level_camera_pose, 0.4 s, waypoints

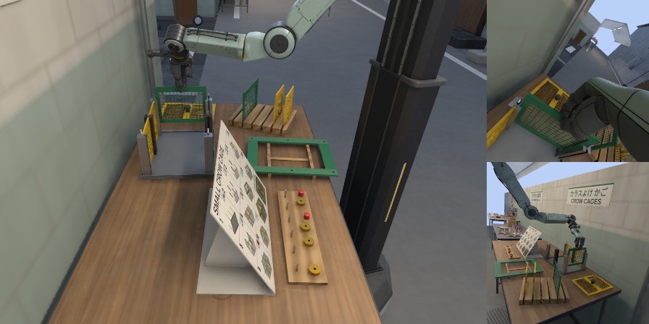R -236 515 1320, 1 100 6, -5 -6 100, 0, tips 19 44 148, 31 63 150, 7 64 150, -13 51 67. Base. Camera 737, 1 55 84, 100 -3 0
R441629580501600506495494600000t500500500i500500500m500500500r500500500 B500500500

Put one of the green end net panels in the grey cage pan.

R441642580501600506495494600000t503524491i497487494m500488494r500499501 B500500501
